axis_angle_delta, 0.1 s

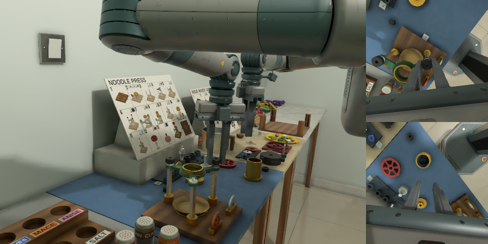R 414 -222 190, 0 0 -100, -61 79 0, 32. L 426 37 160, 0 0 -100, -79 -61 0, 26. Base. Camera 151 808 449, 44 -87 -22, -89 -46 5

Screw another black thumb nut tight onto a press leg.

right position: 0.1 0.0 0.0
left position: 0.1 0.1 -0.4; gripper: 0.0
base: 0.0 0.0 0.0
